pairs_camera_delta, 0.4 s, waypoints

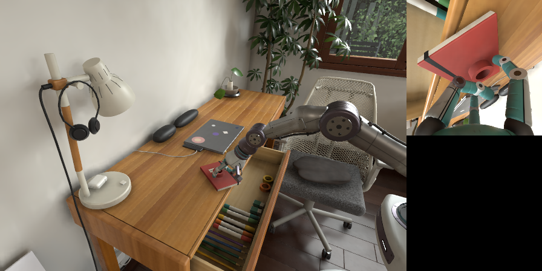R 78 147 856, -43 65 63, -76 -64 13, 57, tips 0 24 86, 35 20 126, -36 21 126. Camera 1319, 2 -87 -49

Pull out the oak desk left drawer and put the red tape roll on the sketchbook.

position x=+0 y=+0 z=+0 rotation rx=-0.1 ry=+0.0 rz=+0.1 grip=+18 thumb thumb_x=+0 thumb_y=+0 thumb_z=+0 index index_x=+12 index_y=+7 index_z=-2 middle middle_x=-12 middle_y=+7 middle_z=-2
